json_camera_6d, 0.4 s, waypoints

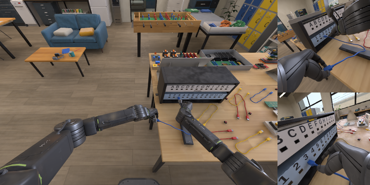R 316 71 791, -16 -22 96, 98 -14 13, 11, tips 13 22 104, 13 57 105, 5 36 61, -8 34 55, -18 34 49. L 112 171 701, 35 75 57, -45 66 -60, 4, tips 14 -27 104, 15 -49 105, 5 -38 53, -9 -36 47, -18 -35 43. Base. Head 0 48. Camera 741, 0 -67 -75
{"right": {"position": [0.316, 0.071, 0.791], "rotation": [-0.111, -0.965, -0.237, 0.981, -0.144, 0.129], "gripper": 0.011, "thumb": [0.013, 0.022, 0.104], "index": [0.013, 0.057, 0.105], "middle": [0.005, 0.036, 0.061], "ring": [-0.008, 0.034, 0.055], "little": [-0.018, 0.034, 0.049]}, "left": {"position": [0.112, 0.171, 0.701], "rotation": [0.825, 0.047, -0.562, -0.446, 0.665, -0.599], "gripper": 0.004, "thumb": [0.014, -0.027, 0.104], "index": [0.015, -0.049, 0.105], "middle": [0.005, -0.038, 0.053], "ring": [-0.009, -0.036, 0.047], "little": [-0.018, -0.035, 0.043]}, "base": [0.000, 0.000, 0.000], "head": [-0.001, 0.839]}

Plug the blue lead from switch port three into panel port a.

{"right": {"position": [0.304, 0.095, 0.732], "rotation": [-0.172, -0.956, -0.239, 0.953, -0.223, 0.205], "gripper": 0.017, "thumb": [0.013, 0.019, 0.104], "index": [0.013, 0.060, 0.105], "middle": [0.005, 0.037, 0.063], "ring": [-0.008, 0.034, 0.056], "little": [-0.018, 0.033, 0.049]}, "left": {"position": [0.117, 0.172, 0.713], "rotation": [0.815, 0.110, -0.570, -0.492, 0.651, -0.578], "gripper": 0.000, "thumb": [0.016, -0.042, 0.099], "index": [0.016, -0.033, 0.098], "middle": [0.005, -0.038, 0.053], "ring": [-0.009, -0.036, 0.047], "little": [-0.018, -0.035, 0.043]}, "base": [0.000, 0.000, 0.000], "head": [-0.001, 0.839]}
